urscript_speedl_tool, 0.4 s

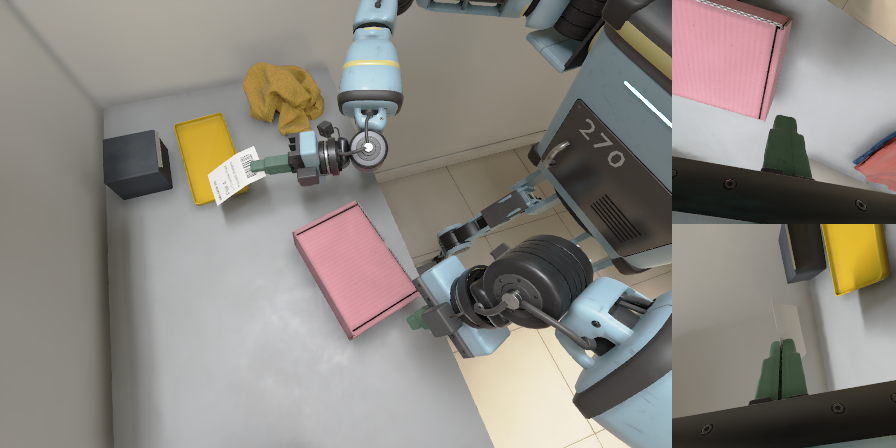R -122 497 342, -98 18 -7, 18 98 6, 0. L 147 479 64, -27 96 -5, 52 10 -85, 0. Base. Camera 646, 5 91 42, 100 -5 0

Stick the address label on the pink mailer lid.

speedl(in_tool([-0.121, 0.031, -0.198, 0.17, -0.12, 0.04]), a=5) # right
rq_move(253) # right
speedl(in_tool([0.000, 0.000, 0.000, 0.00, 0.00, 0.00]), a=5) # left
rq_move(255) # left
set_base([0.000, 0.000, 0.000])
